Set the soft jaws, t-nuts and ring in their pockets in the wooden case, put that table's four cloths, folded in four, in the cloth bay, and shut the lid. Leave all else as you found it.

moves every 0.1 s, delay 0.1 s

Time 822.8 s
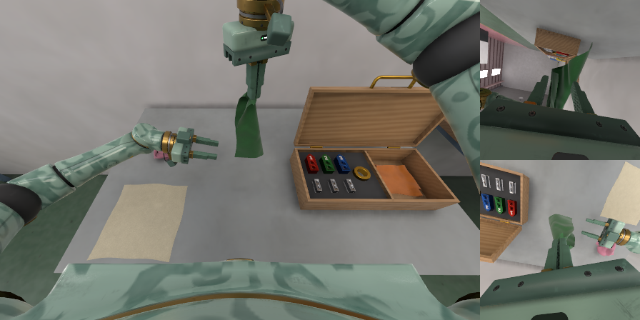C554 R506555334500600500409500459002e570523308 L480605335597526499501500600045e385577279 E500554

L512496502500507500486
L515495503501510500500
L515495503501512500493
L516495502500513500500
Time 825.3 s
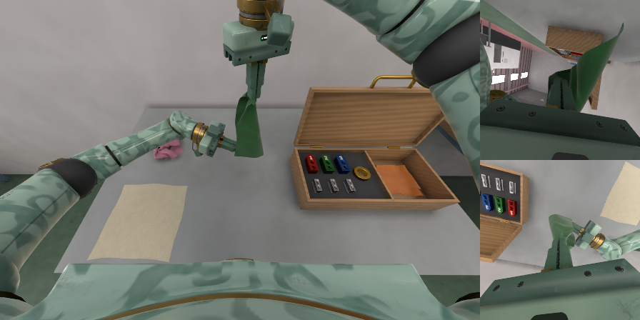C554 R506555334500600500409500459002e570523308 L501605335593526473528500596002e405578294 E500554

hold
hold
hold
hold
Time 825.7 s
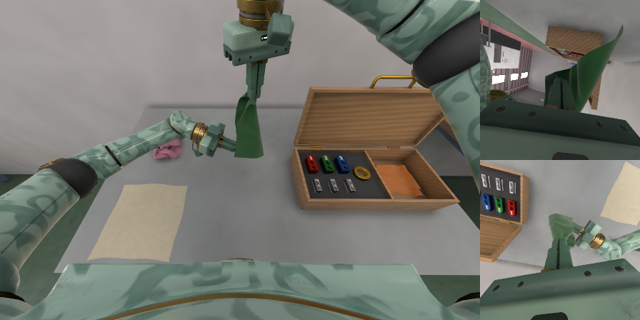C554 R506555334500600500409500459002e570523308 L501605335593526473528500596002e405578294 E500554

hold
hold
R501500501500499500500 L496498500501499501500
R502500502 L492497501501499503500
R502501502500498500500 L489497502502498506500
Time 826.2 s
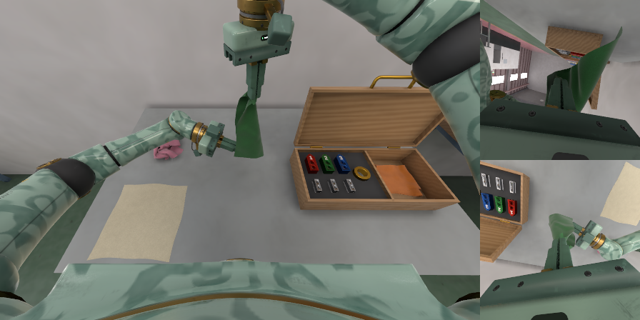C554 R506555334500600500409500458002e570523308 L500604335593527474527500596002e405578294 E500554

R502501502500497500500 L488497502502498507500
R503501503500496500500e503497499 L485497503502497508500
R504501504500495500500e503496499 L484496503502497509500
R504502505501495500500 L484496503502497510500
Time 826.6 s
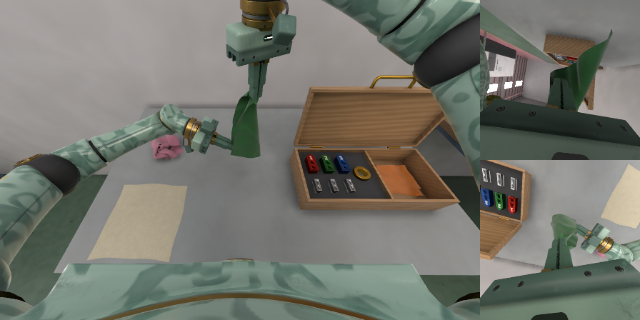C554 R508556336500600500412500453002e571523308 L494603337590539479523500597002e398572293 E500554

R504503505501496500500 L483495504502497510500
R504503506500495500500 L483494505502497511500
R505504507500494500500 L483494506502497511500
R506505508500494499500 L484493508502497512500
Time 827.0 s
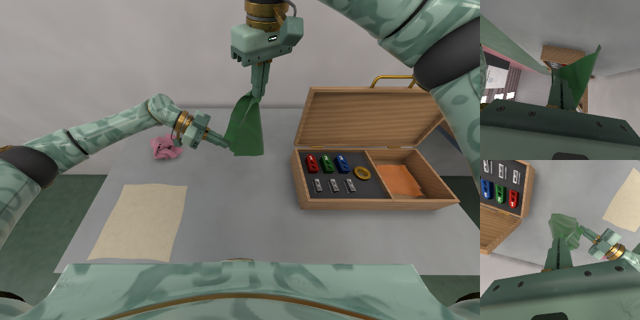C554 R510557338500600500416500446002e572525308 L486601339583553485518500598002e393565294 E500554

R506505508500494499500e502504500 L484493508502497512500
R506505508500494500500e503504500 L484492509502497513500
R507506509500493500500e503503500 L484492509501497513500
R507507510500493500500 L485491510501497513500
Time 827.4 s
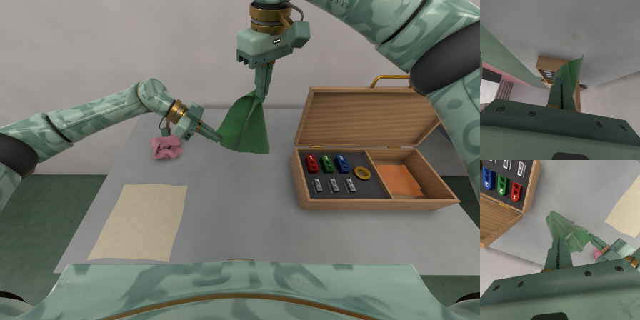C554 R512559342500600500420500440002e572526309 L480598342575566489514500599002e391559295 E500554

R507507510501494500500 L486492510502496513500
R506509510501493500500 L487493510502496513500
R506510510500493500500 L488491510501497514500
R506511511500493500500 L490491511501497514500
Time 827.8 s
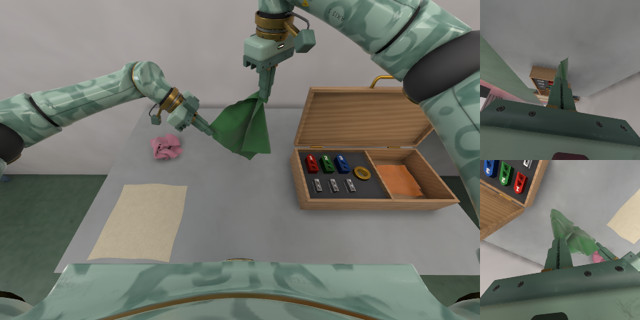C554 R515564347500600500427500431002e573531309 L474595347560580495509500600002e392548298 E500554

R506512511500493500500 L491491511501497514500
R506513511500492500500 L490491511501497514500
R505513511501492500500e501508500 L490491511500497515500
R505512510501493500500 L491491511500497514500
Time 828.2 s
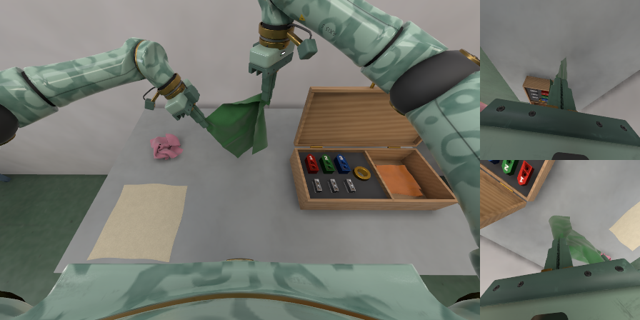C554 R517570352500600500435500424002e572536310 L470591352542591498504500600002e397540302 E500554

R505511510501494500500 L493490510501498514500
R504512510500495500500 L494490509501499514500
R503513510500495500500 L495489510501499514500
R502512509500495500500 L495489510500500513500
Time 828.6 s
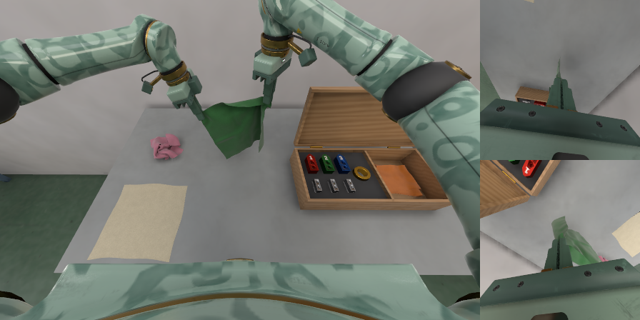C554 R519575356500600500442500419002e571541310 L467587357523597500502500600002e404532305 E500554

R502512509500495500500 L496489509500500513500
R502510508501496500500 L496490508500500513500
R502509507501497500500 L496491507501500512500
R501508506501497500500 L497492505501500509500
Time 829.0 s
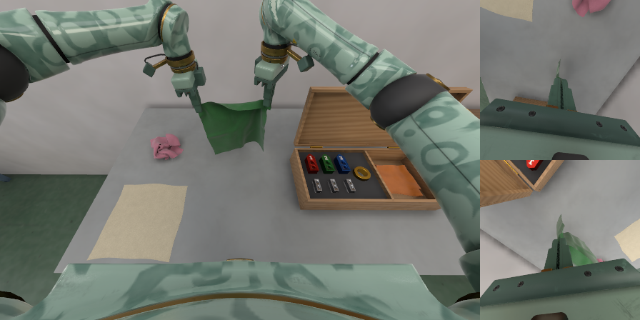C554 R520580360500600500447500415002e569545310 L465583361506600500502500600002e413525308 E500554

R501507504 L498493504500500506500
R500503502500499500500 L499496502500500503500
hold
hold
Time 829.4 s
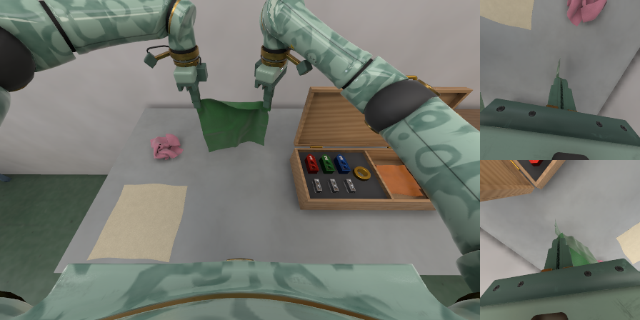C554 R520582361500600500448500414002e568546310 L465582362500600500502500600002e416523308 E500554

L500499500
hold
hold
hold
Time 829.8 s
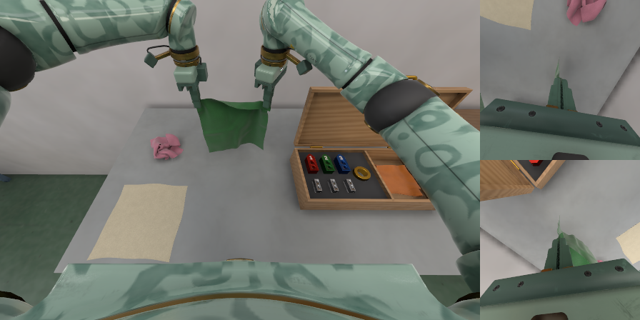C554 R520582361500600500448500414002e568546310 L465581362500600500502500600002e417523308 E500554

hold
hold
hold
hold
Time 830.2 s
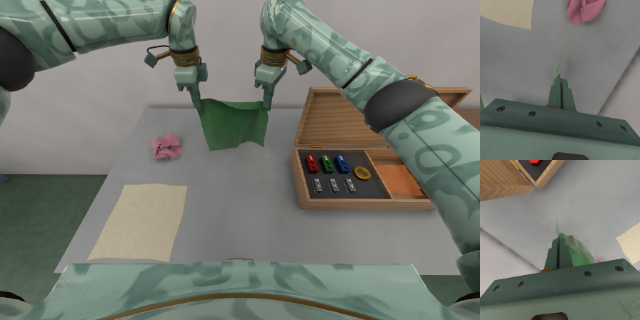C554 R520582361500600500448500414002e568546310 L465582362500600500502500600002e417523308 E500554

hold
hold
hold
hold
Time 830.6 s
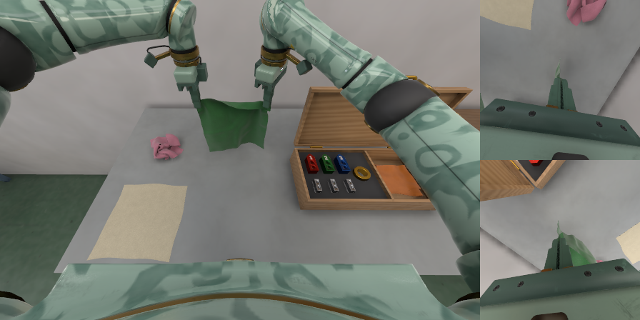C554 R520582361500600500448500414002e568546310 L465582362500600500502500600002e417523308 E500554

hold
hold
hold
hold
hold
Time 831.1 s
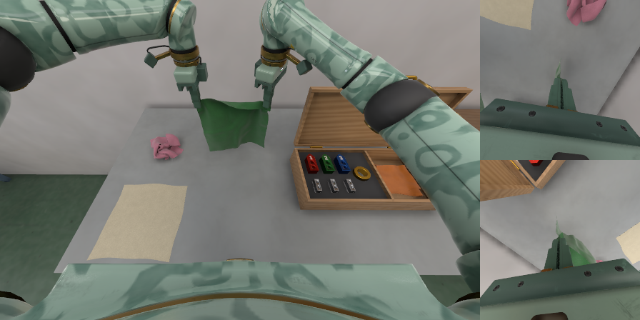C554 R520582361500600500448500414002e568546310 L465582362500600500502500600002e417523308 E500554

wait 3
R501504496 L499503496
R502509492 L498506492
R502512489 L498509488
R502513486499499500500 L498510486500499500500
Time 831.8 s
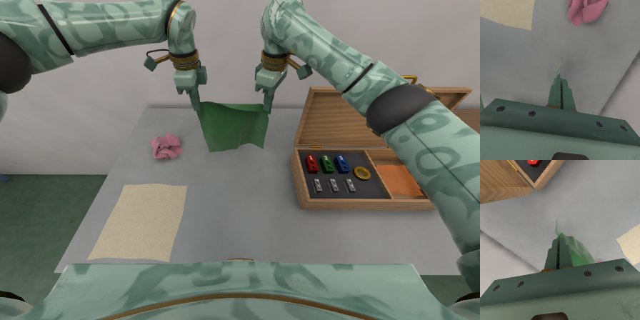C554 R521584359500600500448501415002e569548309 L464583360500600500502500600002e415523308 E500554

R502514482499498500500 L498511483
R501514479 L498510479
R501512476500497500500 L499510476499500500500
R501510475499496500500 L499509475
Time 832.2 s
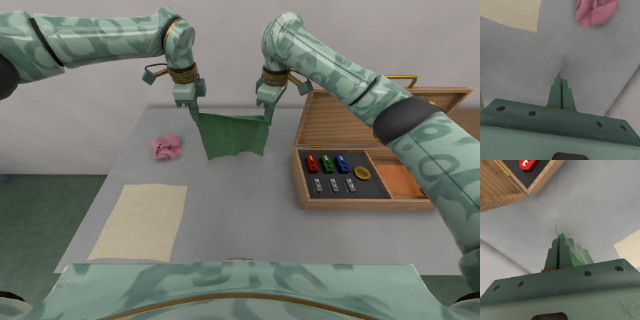C554 R521590352500600500450500413002e575553308 L463588353500600501502499600002e409525306 E500554

R501511473499496500500 L500510473
R500512473499496500500 L500511473
R500513474500496500500 L499512474
R500514475499496500500 L499514475
